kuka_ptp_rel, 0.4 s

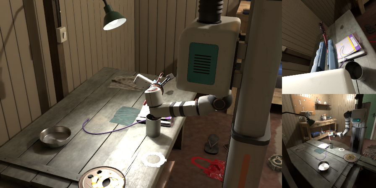R joints -21 1 96 -82 -75 -51, 305 -379 256, 21 -96 -19, -89 -11 -44, 11. Torso joints 672. Camera -59 866 851, 30 -84 -45, -94 -34 0

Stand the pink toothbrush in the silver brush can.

PTP_REL {A1 0.15, A2 1.49, A3 -12.19, A4 -14.03, A5 2.14, A6 -7.94}
GRIP(0.0)
